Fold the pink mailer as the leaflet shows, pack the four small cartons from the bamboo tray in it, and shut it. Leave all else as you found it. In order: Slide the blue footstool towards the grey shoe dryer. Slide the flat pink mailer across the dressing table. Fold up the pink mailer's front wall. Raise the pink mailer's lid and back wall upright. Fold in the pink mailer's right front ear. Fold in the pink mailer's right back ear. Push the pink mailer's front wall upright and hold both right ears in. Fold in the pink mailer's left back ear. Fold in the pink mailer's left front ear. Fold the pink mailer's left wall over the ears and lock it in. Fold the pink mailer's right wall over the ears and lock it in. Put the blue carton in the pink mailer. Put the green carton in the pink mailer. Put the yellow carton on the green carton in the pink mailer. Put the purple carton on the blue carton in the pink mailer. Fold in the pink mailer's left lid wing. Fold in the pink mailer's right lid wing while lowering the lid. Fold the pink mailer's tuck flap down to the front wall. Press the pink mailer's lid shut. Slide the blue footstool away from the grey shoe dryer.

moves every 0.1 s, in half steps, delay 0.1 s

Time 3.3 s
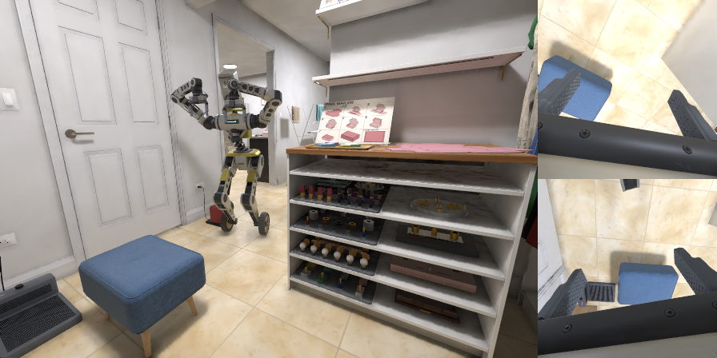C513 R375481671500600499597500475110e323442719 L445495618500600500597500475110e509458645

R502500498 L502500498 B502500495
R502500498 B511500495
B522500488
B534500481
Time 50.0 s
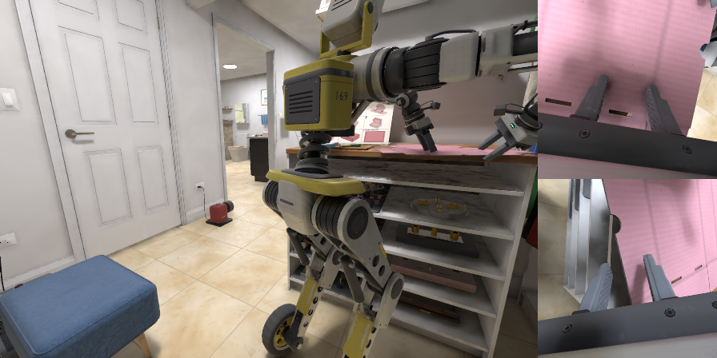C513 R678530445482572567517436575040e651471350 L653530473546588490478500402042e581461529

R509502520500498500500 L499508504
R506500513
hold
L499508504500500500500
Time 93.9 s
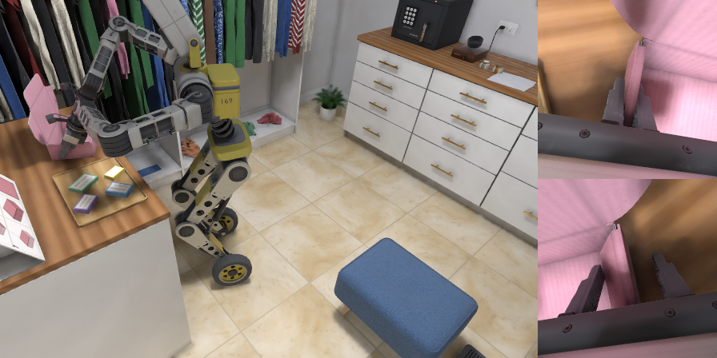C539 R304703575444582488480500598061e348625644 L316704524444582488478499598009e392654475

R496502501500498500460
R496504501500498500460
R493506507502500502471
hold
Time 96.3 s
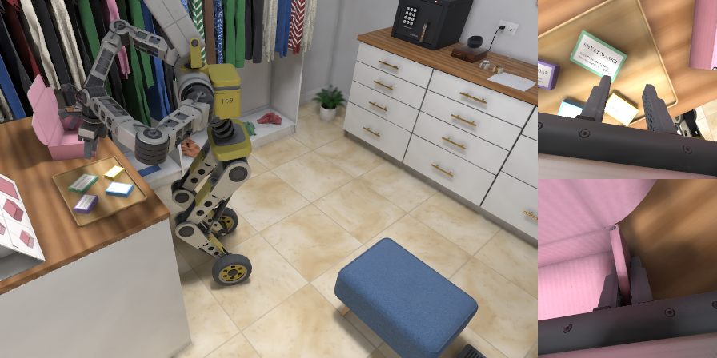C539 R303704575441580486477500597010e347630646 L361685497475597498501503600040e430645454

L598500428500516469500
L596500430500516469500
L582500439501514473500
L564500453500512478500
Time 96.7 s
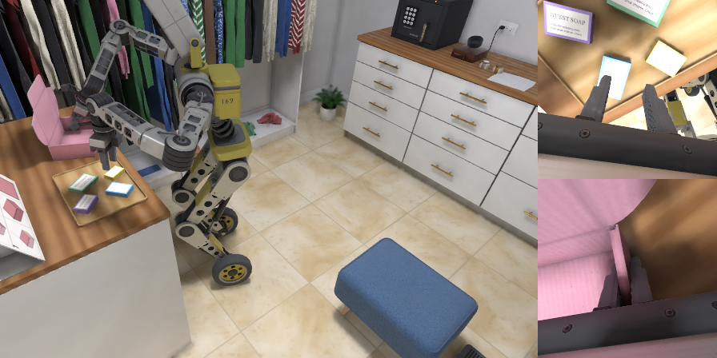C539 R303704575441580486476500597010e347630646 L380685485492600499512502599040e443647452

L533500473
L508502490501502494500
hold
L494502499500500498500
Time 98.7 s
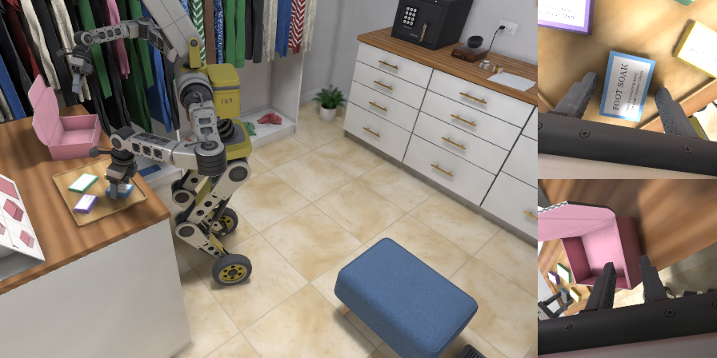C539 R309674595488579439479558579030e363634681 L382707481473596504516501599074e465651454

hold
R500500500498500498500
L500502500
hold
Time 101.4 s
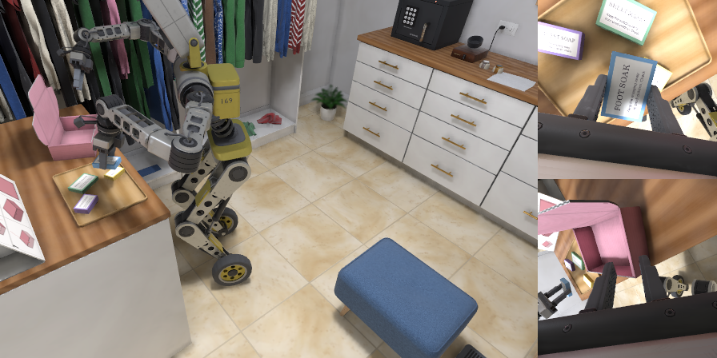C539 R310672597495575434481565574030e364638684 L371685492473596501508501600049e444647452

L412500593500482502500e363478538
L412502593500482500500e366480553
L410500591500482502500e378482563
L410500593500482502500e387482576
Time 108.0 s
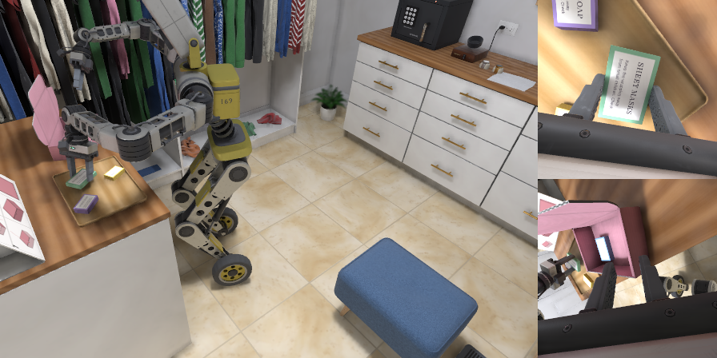C539 R310672597495575434481565574030e364637684 L349699488493596473404501527055e412646461

L482426542500516500500
L468450576500530500500
L459474602500542500500
L453490613500546500500e433482554
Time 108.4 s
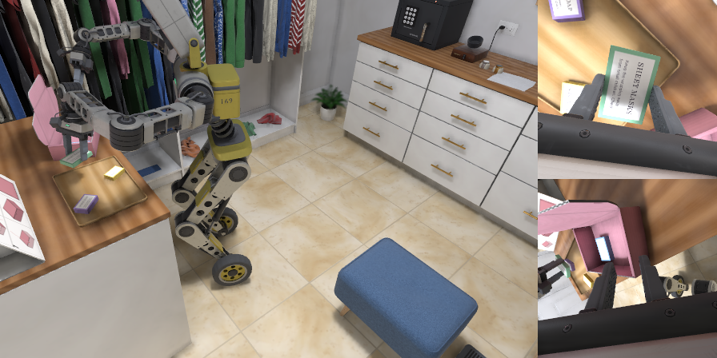C539 R310672597495575434481564574030e364637684 L344686500489596475410501543055e406640465

L452498618500546502500
L452500618500548502500
L452500618500548500500
L454500617500548500500
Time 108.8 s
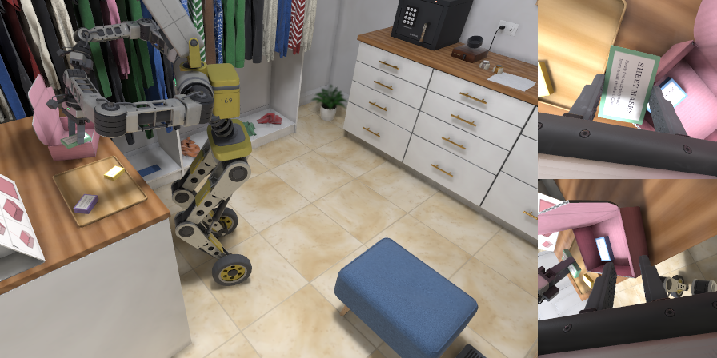C539 R310672597495575434481564574030e364637684 L334685525481596480430501572055e392638478

L454500619502548502500
L454500619502548502500
L455508613500544502500
L461522602500540502500
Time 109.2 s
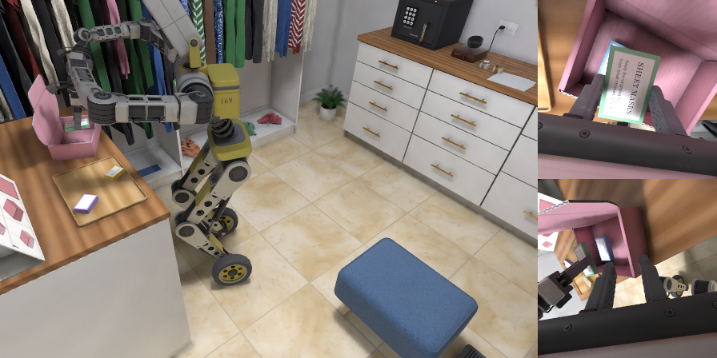C539 R310672597495575434481564574030e364637684 L325685550476596488460501591055e380638495

L471540571500530502500
L484560534
L495572507500504500500
L500574500
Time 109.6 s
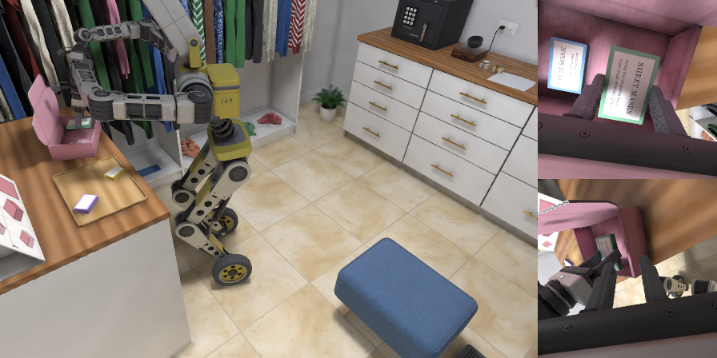C539 R310672597495575434481564574030e364637684 L320695563473596492476501597055e375642508

L500560498
L500540498
L500522498
L502510500
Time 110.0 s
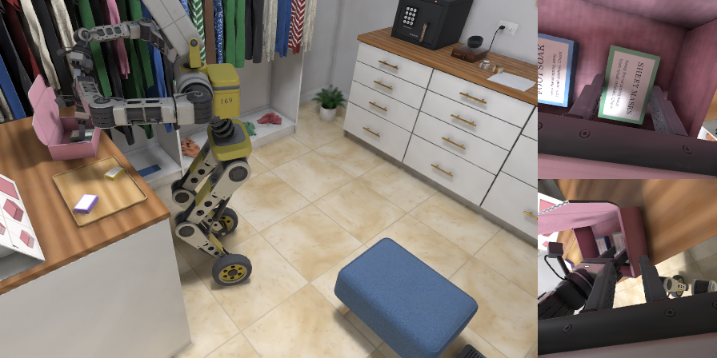C539 R310672597495575434481565574030e364637684 L320707563474596493476501597055e375649508

hold
hold
L500502500500500500510
L500502500500500500509
hold
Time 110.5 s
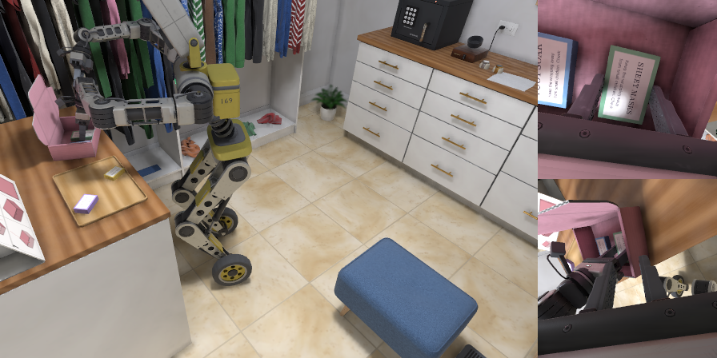C539 R310672597495575434481565574030e364637684 L320707563474596493476501597066e375649507

hold
L500488500
L500468500
L500446500
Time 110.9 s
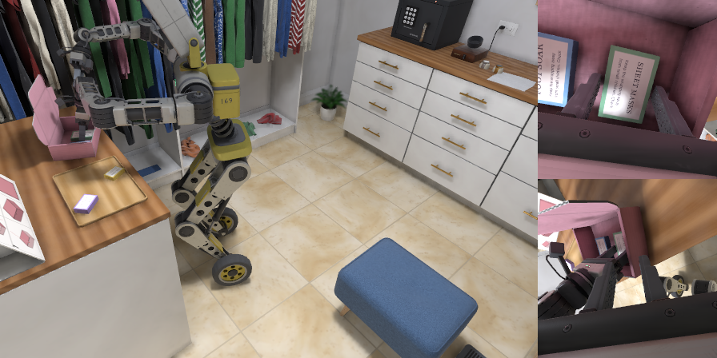C539 R310672597495575434481565574030e364637684 L320704563473596493476501597064e375648507

L500430500
L505420493502496500500
L515420483502492498500
L535438462503482495500
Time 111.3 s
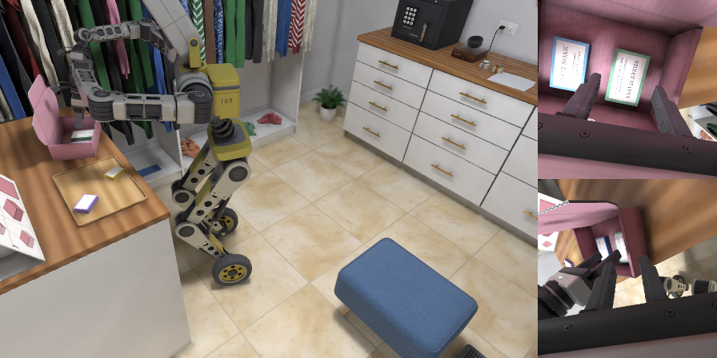C539 R310672597495575434481565574030e364637684 L321688561474596493473500596064e376640506

L560470435507470493500
L577494415508460490500e541494408
L584502408508458490500e550498404
L586502409508456488500
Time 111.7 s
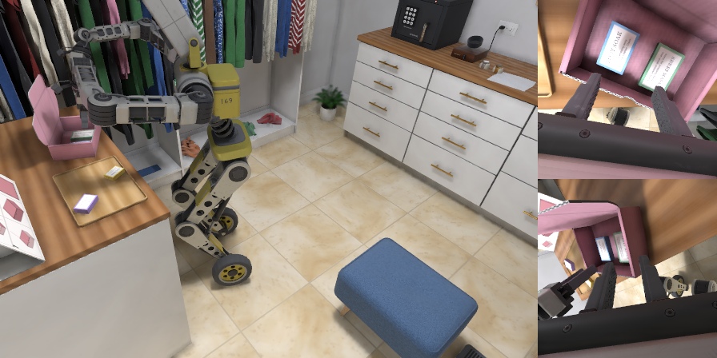C539 R310672597495575434481565574030e364637684 L334684548480598492453497588064e381638494

L586502409508456488500
L584502410508456488500
L584502410510456488500
L584504410510456488500
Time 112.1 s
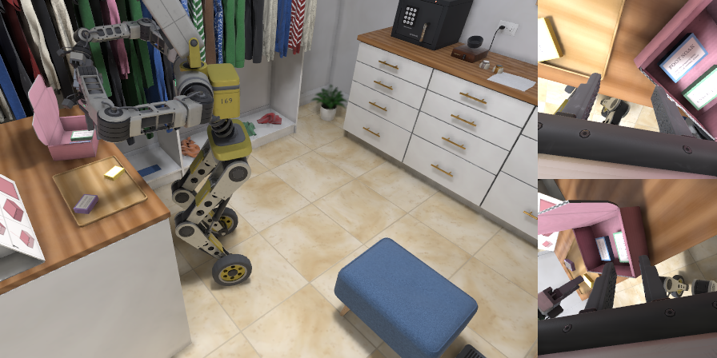C539 R310672597495575434481565574030e364637684 L354684526491599495425497566064e399640470

L586504409508458488500
L578502419508462488500
L564502434506468491500
L542502455505478493500
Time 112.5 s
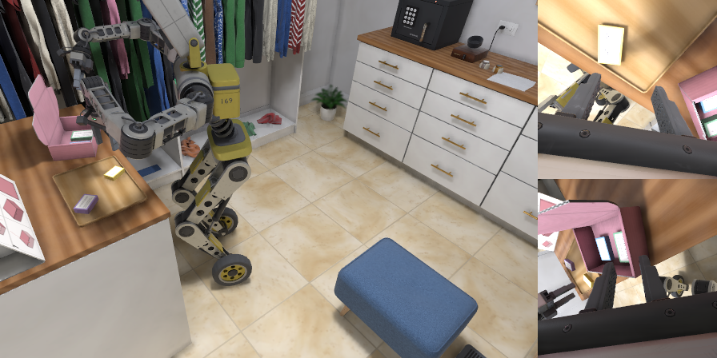C539 R310672597495575434481565574030e364637684 L368684510498600499410499544064e415642460

L520502480501490496500
hold
hold
hold
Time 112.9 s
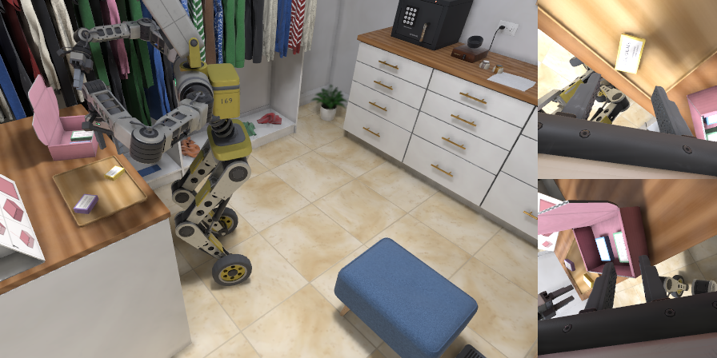C539 R310672597495575434481565574030e364637684 L372685506500600500408501538064e422644456

L496532491485498505500
L493562485472498512500e489504504
L493570485468500513500e483508505
L495562487470500512500e479518506
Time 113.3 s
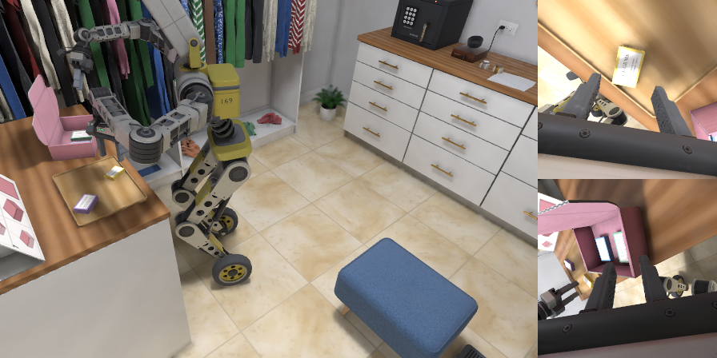C539 R310672597495575434481565574030e364637684 L371695504494598484407501537064e420645457

L498552490481500508500e485522505
L499542494491500504500e491516504
L498534498
L500530500
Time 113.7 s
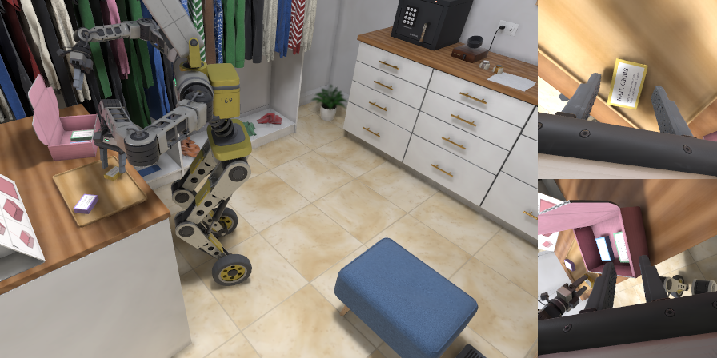C539 R310672597495575434481565574030e364637684 L371705503491596474407501537064e417649458

L500516500
hold
L500500500
hold
L500500500500500500460
L500500500500500500460
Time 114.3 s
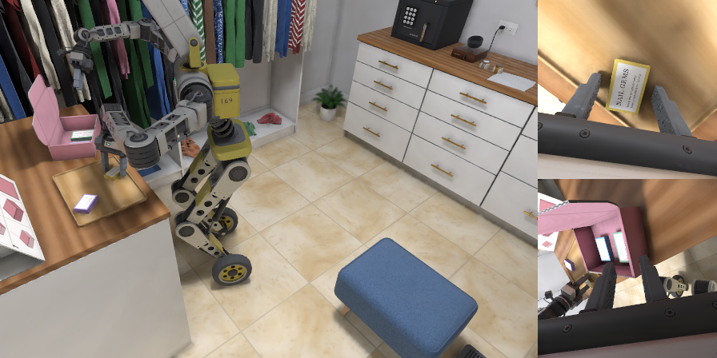C539 R310672597495575434481565574030e364637684 L371707503491596474407501537064e417650458

L500500500500500500460
L500500500500500500490
L500500500500500500490
L500500500500500500490
L500494500
L500462500
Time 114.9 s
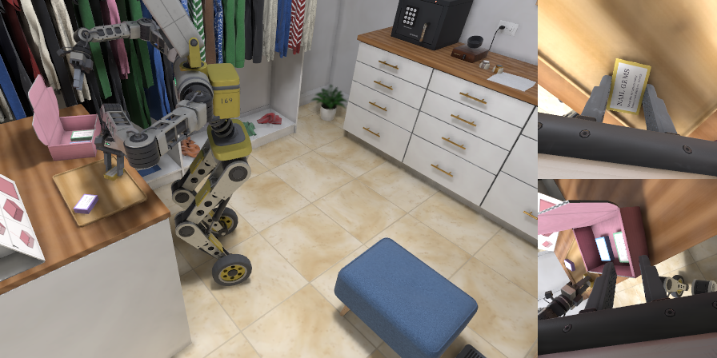C539 R310672597495575434481565574030e364637684 L371707503491596474407501537039e417649458

L498428502
L490412512500506500500
L477416527500512500500
L452440554500524500500e442464534
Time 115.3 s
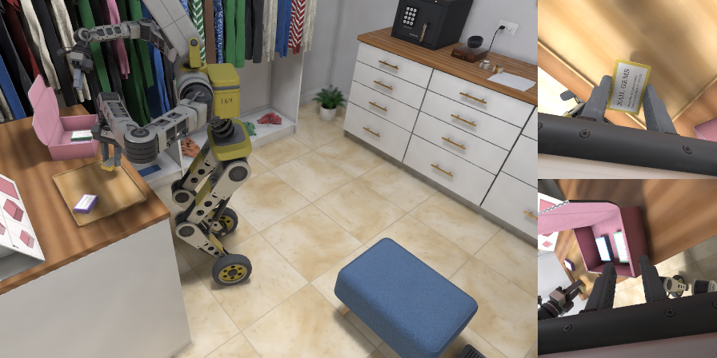C539 R310672597495575434481565574030e364637684 L370694504490596474408501539039e416645458

L431466581500536500500e417472553
L417486596500544500500e407484567
L414496601500546502500e414490572
L414500601500546502500
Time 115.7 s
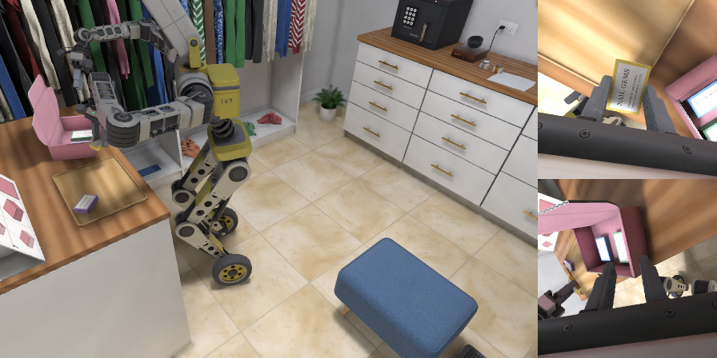C539 R310672597495575434481564574030e364637684 L354685522484596478422501563039e396638473

L412502601500546502500
L412502603500546502500
L414502603500546502500
L412500601502548502500
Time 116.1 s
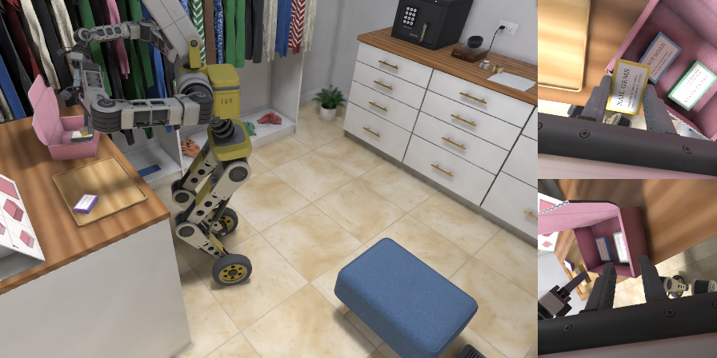C539 R310672597495575434481564574030e364637684 L336685544478596484448502585039e382638492

L417506596502546502500
L437530574500534502500
L460558547500520502500
L480572520500510502500
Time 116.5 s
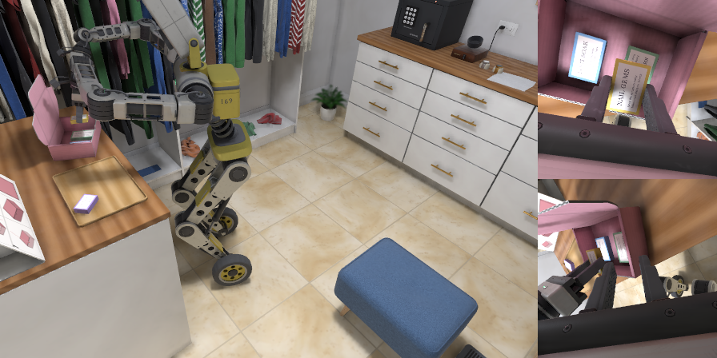C539 R310672597495575434481565574030e364637684 L322689562475596492474501596039e375642507

L493572504
L500556498
L500536498
L500518500
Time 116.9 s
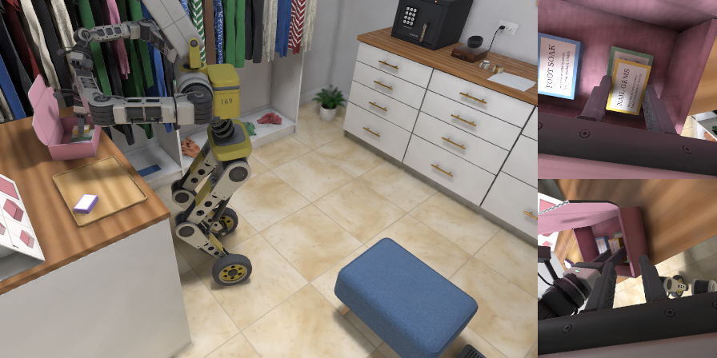C539 R310672597495575434481565574030e364637684 L320701563474596493476501597039e375647508

hold
hold
L500502498500500500510
L500500498500500500509
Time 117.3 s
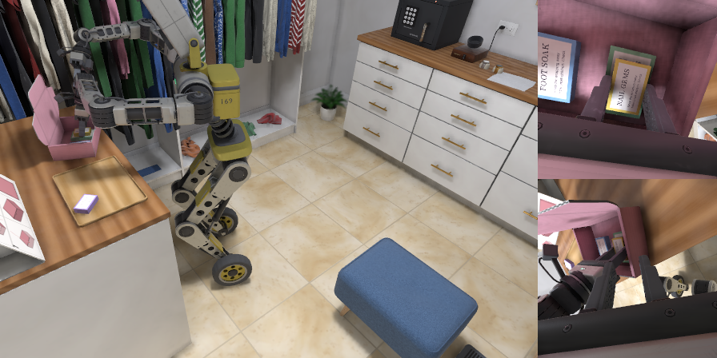C539 R310672597495575434481565574030e364637684 L320704563473596493476501597039e375649508

hold
hold
L500488500
L500466500
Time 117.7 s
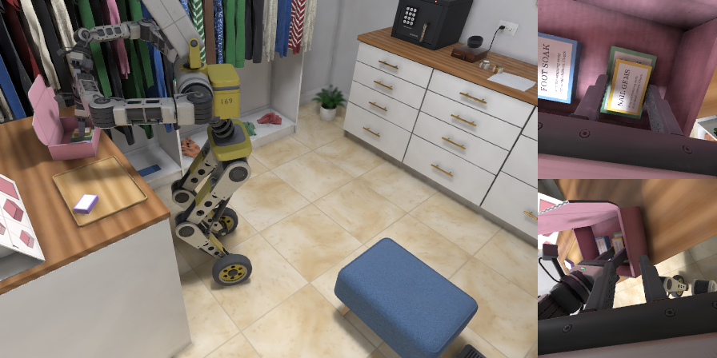C539 R310672597495575434481565574030e364637684 L320703563473596493476501597048e375648507

L500442500
L500422498
L511424475502492498500
L528444437505476495500
